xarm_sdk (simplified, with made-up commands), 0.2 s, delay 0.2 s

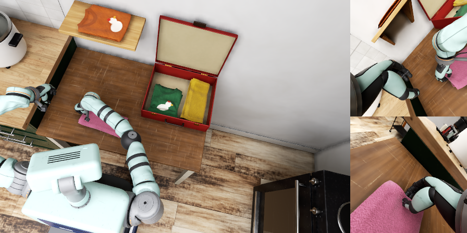R 482 241 813, -1 -13 -99, 8 99 -13, 6, tips 14 35 100, 17 51 103, 4 55 103. L 438 324 1043, 1 0 -100, -100 0 -1, 32, tips 13 -17 104, 18 -62 105, 3 -61 105. Base. Camera 75 -221 2036, 40 -2 -92, 23 -96 12
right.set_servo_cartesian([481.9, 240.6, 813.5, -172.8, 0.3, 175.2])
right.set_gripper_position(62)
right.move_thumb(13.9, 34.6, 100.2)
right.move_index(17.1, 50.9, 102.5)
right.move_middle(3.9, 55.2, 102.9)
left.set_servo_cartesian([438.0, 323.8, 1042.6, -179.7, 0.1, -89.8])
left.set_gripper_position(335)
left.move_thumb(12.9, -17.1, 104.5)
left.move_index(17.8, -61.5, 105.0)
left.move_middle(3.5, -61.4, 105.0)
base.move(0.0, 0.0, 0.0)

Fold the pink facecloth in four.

right.set_servo_cartesian([482.0, 236.4, 811.5, -170.9, 0.0, 175.3])
right.set_gripper_position(2)
right.move_thumb(13.2, 34.9, 101.8)
right.move_index(17.3, 48.1, 103.8)
right.move_middle(3.6, 51.8, 103.4)
left.set_servo_cartesian([437.8, 323.7, 1042.7, -179.7, 0.1, -89.8])
left.set_gripper_position(337)
left.move_thumb(13.1, -16.8, 104.5)
left.move_index(17.7, -61.6, 105.0)
base.move(-0.2, 0.1, 0.0)
